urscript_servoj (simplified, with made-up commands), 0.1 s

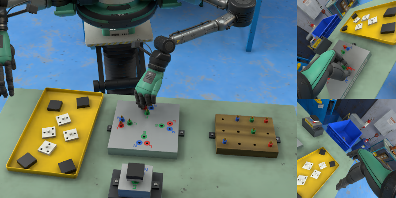R joints 98 69 -59 100 -103 88 -153, 539 -344 272, 0 0 -100, 100 0 0, 96, tips 15 -12 123, 21 106 124, 4 106 125, -13 107 122, -28 104 102. L joints 94 49 -93 120 63 -56 38, 467 46 50, 0 0 -100, -77 64 1, 1, tips 16 -35 124, 16 -57 125, 7 -45 63, -10 -43 56, -22 -42 51. Torso joints 229. Base. Camera 1456 -86 997, -73 11 -68, 15 99 0
right: servoj([1.7018, 1.2007, -1.0225, 1.7392, -1.8034, 1.5352, -2.6625])
right: rq_move(0)
right: set_thumb([0.015, -0.012, 0.123])
right: set_index([0.021, 0.106, 0.124])
right: set_middle([0.004, 0.106, 0.125])
right: set_ring([-0.013, 0.107, 0.122])
right: set_little([-0.028, 0.104, 0.102])
left: servoj([1.6479, 0.8616, -1.6222, 2.0967, 1.1017, -0.9705, 0.6719])
left: rq_move(251)
left: set_thumb([0.016, -0.035, 0.124])
left: set_index([0.016, -0.057, 0.125])
left: set_middle([0.007, -0.045, 0.063])
left: set_ring([-0.010, -0.043, 0.056])
left: set_little([-0.022, -0.042, 0.051])
set_torso([0.229])
set_base([0.000, 0.000, 0.0000])

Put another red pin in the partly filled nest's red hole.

left: servoj([1.6485, 0.8615, -1.6216, 2.0966, 1.1027, -0.9708, 0.6716])
left: rq_move(255)
left: set_thumb([0.016, -0.040, 0.123])
left: set_index([0.016, -0.052, 0.124])
left: set_ring([-0.010, -0.043, 0.055])
left: set_little([-0.021, -0.041, 0.051])
set_base([0.000, 0.000, -0.0001])
